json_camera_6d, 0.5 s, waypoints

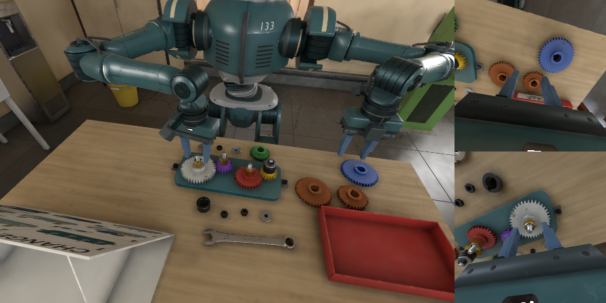R -82 10 598, -3 72 70, -94 -25 22, 46. L 327 3 576, -3 72 70, 99 13 -10, 46. Base. Camera 502, 3 -72 -69
{"right": {"position": [-0.082, 0.010, 0.598], "rotation": [-0.332, 0.649, -0.685, -0.943, -0.252, 0.218], "gripper": 0.046}, "left": {"position": [0.327, 0.003, 0.576], "rotation": [0.165, -0.684, 0.711, 0.986, 0.133, -0.101], "gripper": 0.046}, "base": [0.000, 0.000, 0.000]}

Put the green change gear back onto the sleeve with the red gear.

{"right": {"position": [-0.145, -0.035, 0.583], "rotation": [-0.033, 0.694, -0.719, -0.999, -0.046, 0.001], "gripper": 0.046}, "left": {"position": [0.209, -0.014, 0.634], "rotation": [0.165, -0.684, 0.711, 0.986, 0.135, -0.099], "gripper": 0.046}, "base": [0.000, 0.000, 0.000]}
